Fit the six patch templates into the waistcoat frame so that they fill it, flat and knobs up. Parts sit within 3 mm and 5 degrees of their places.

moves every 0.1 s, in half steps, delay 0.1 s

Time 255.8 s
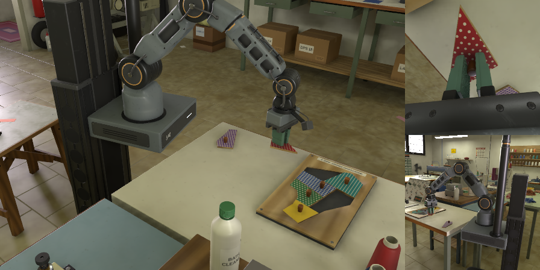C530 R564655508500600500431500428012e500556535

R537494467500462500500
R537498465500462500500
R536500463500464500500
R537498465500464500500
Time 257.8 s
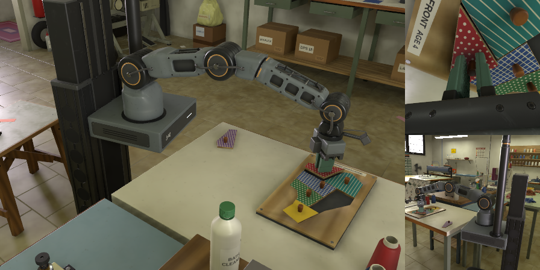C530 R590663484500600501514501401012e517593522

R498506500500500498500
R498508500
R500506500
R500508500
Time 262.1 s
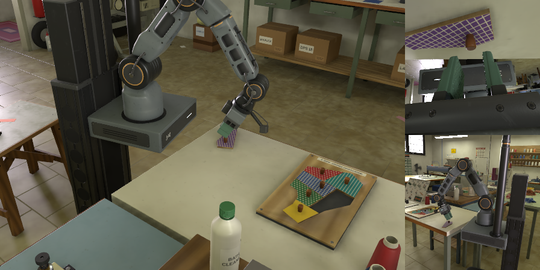C530 R518659533452586515471500404029e493549542

R498518498
R498524498
R500524500
R500520500
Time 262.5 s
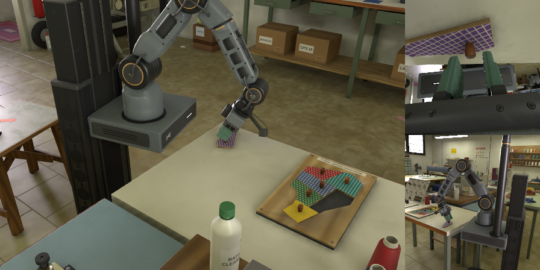C530 R518663532452586515471500404029e495551541

R500514500
R500508500
hold
hold
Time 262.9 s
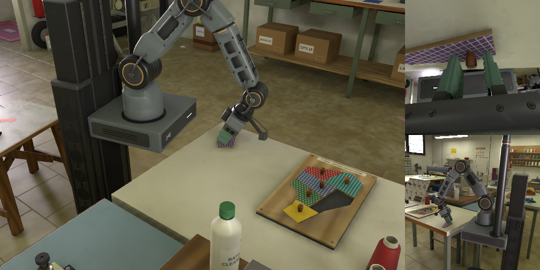C530 R518665532452586515471500404029e497552541

R500500500500500500470
hold
hold
hold
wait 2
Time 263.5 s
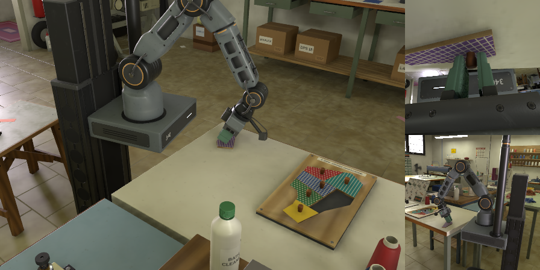C530 R518665532452586515471500404013e497552541

hold
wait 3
R500484500
R502468498500498500500
R507452491500492500500
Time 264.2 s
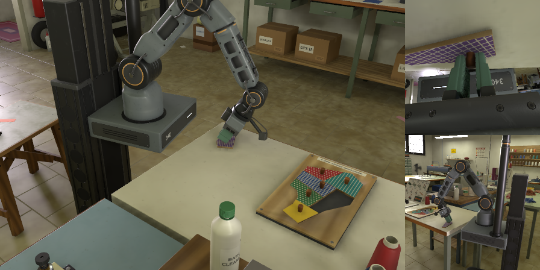C530 R518663532452587515471500404012e495550541

R519444479500482500500
R539450457500464500500
R558464435498444500500
R568482423498434500500
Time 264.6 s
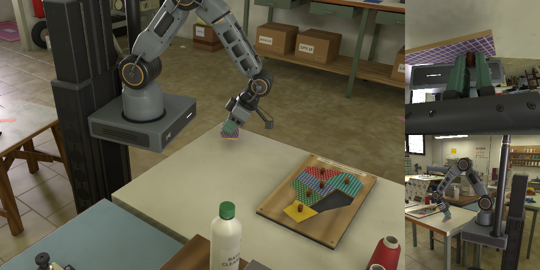C530 R524653526450587505490501400012e493549542

R568492423498434500500
R570498421500434500500
R572500423500434500500
R574502421498432500500
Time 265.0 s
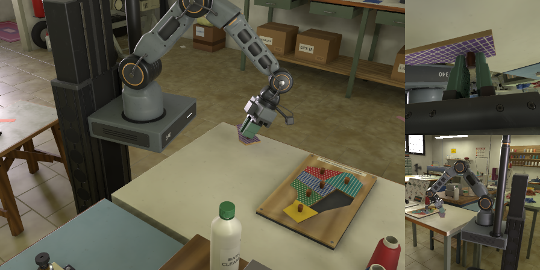C530 R539651510453587483537501407012e500555540

R574500422498432498500
R574500422500432498500
R572500423500432498500
R574502422498432500500
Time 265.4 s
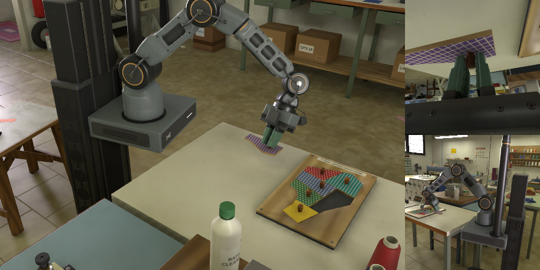C530 R554651494467587463576501435012e505561536

R574502424498432500500
R576502424500432498500
R575500426500432498500
R575500426500432498500
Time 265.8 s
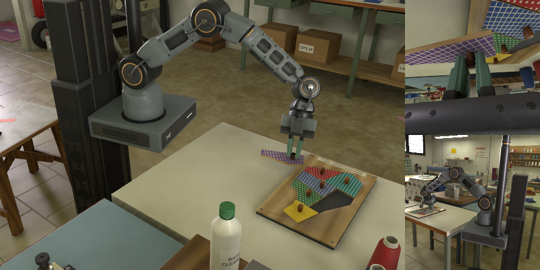C530 R570651478488587452597501477012e508567531

R577502426500432500500
R575504428500434500500
R573506429498434498500
R565514438498442498500
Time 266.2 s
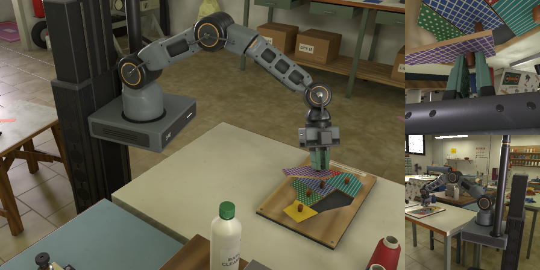C530 R585652464511587452597501525012e511577523

R554524448500450498500
R539536465500466498500
R521540480500480498500
R509534492
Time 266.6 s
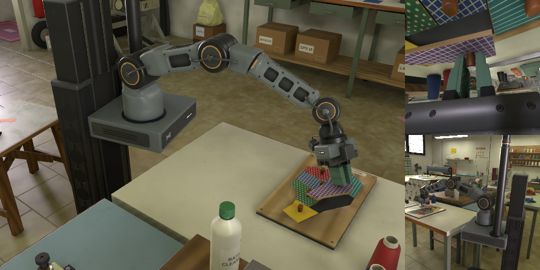C530 R595657454525587458585501553012e513589518

R504522497
hold
R500504500
hold
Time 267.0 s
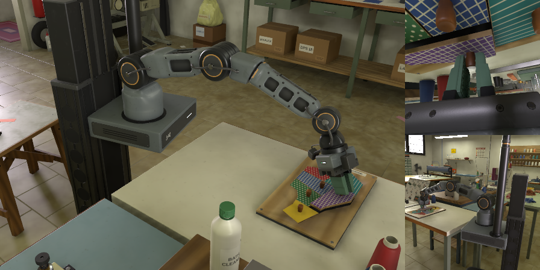C530 R596661454527587458584501555012e514592517

hold
R498502500
R498504502
R498506500
R500508500
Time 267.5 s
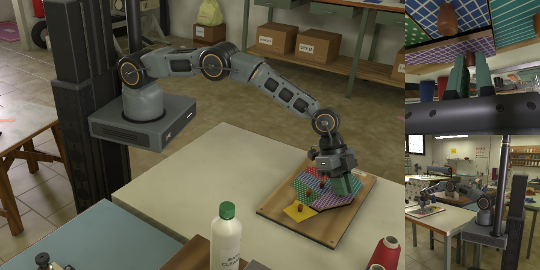C530 R596662454527587458584501555012e514592517

R500510500
R500508500
R500506500
R500506500502500500518
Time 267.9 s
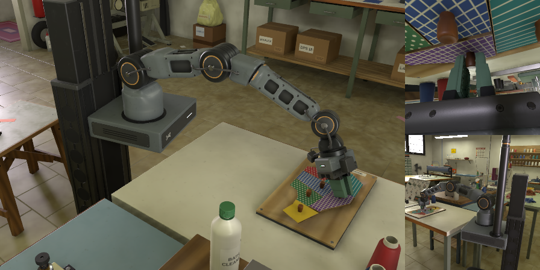C530 R596664454527587458584501555012e514593517

R500504500
hold
hold
hold
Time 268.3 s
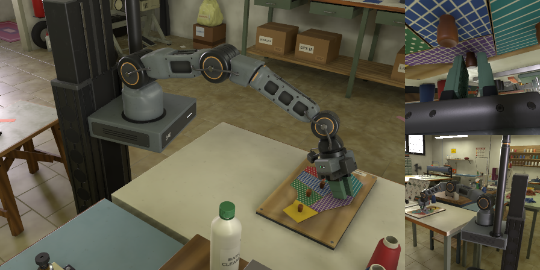C530 R596664454527587459584500555025e514593517

hold
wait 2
R500490500
R500476500
R498458500
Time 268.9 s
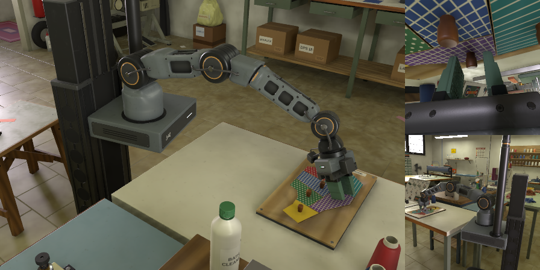C530 R596663454527587459584500555030e514592517

R498444502
R496428503
R493416505
R480416514
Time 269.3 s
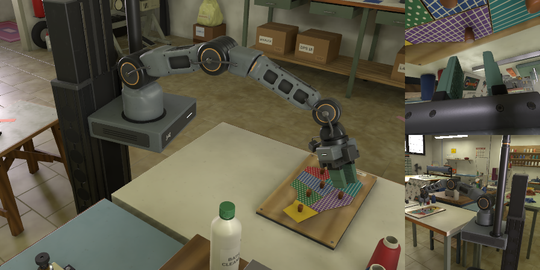C530 R595650454527587459584500555030e511583518

R469426521
R458450529
R455478532
R458494529500500502500
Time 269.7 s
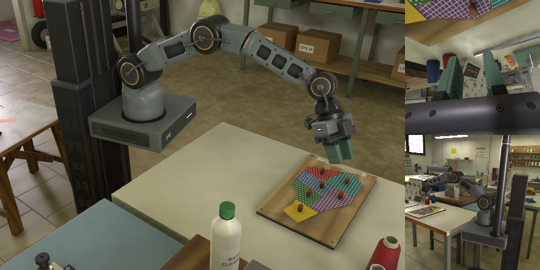C530 R588637459527587459584500555030e504568523

R466498524
R476500516
R486502511
hold
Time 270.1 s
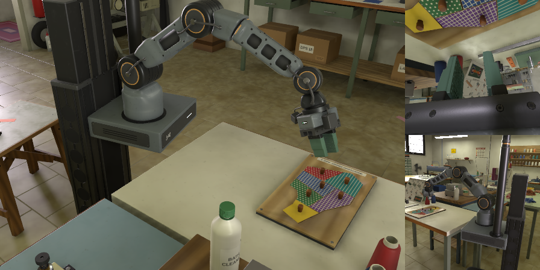C530 R582637464527587459584500555030e501562526

hold
hold
hold
hold
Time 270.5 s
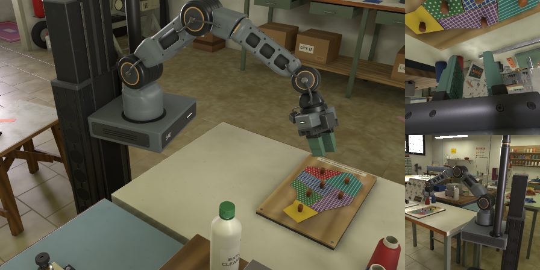C530 R581637464526587459584500555030e501562526

hold
hold
hold
hold
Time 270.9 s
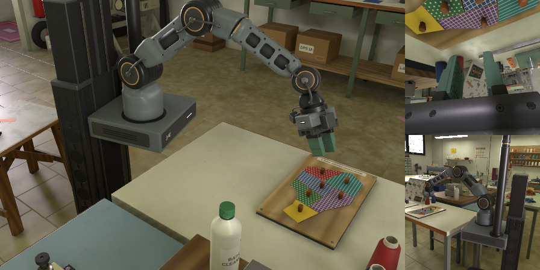C530 R581637464526587459584501555030e501562526

hold
hold
hold
hold
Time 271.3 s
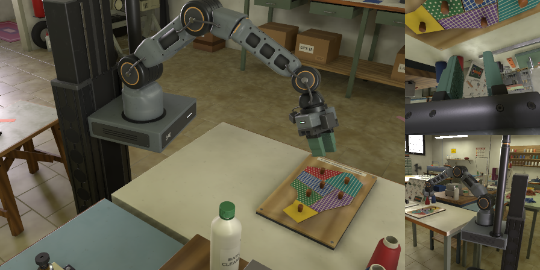C530 R581637464526587459584501555030e501562526

done
